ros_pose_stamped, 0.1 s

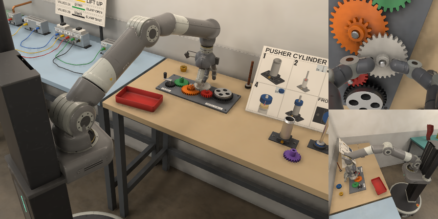R 776 106 42, 0 1 -100, 88 47 1, 23, tips 0 -25 158, 30 99 175, 0 21 160, -30 94 176. Base. Camera -278 -891 863, 52 64 -56, 78 -62 2
pose: {position: {x: 0.7761, y: 0.1064, z: 0.0423}, orientation: {x: -0.515, y: -0.857, z: -0.005, w: 0.000}}
gripper: {position: 0.0227}
thumb: {thumb_x: 0.0000, thumb_y: -0.0252, thumb_z: 0.1576}
index: {index_x: 0.0303, index_y: 0.0990, index_z: 0.1751}
middle: {middle_x: 0.0000, middle_y: 0.0208, middle_z: 0.1601}
ring: {ring_x: -0.0303, ring_y: 0.0942, ring_z: 0.1763}
base: {forward: 0.0000, left: 0.0000, turn_left: 0.000}

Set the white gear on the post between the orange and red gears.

pose: {position: {x: 0.7744, y: 0.1072, z: 0.0684}, orientation: {x: -0.515, y: -0.857, z: -0.005, w: 0.000}}
gripper: {position: 0.0303}
thumb: {thumb_x: 0.0000, thumb_y: -0.0278, thumb_z: 0.1577}
index: {index_x: 0.0303, index_y: 0.1145, index_z: 0.1650}
middle: {middle_x: 0.0000, middle_y: 0.0246, middle_z: 0.1597}
ring: {ring_x: -0.0303, ring_y: 0.1112, ring_z: 0.1673}
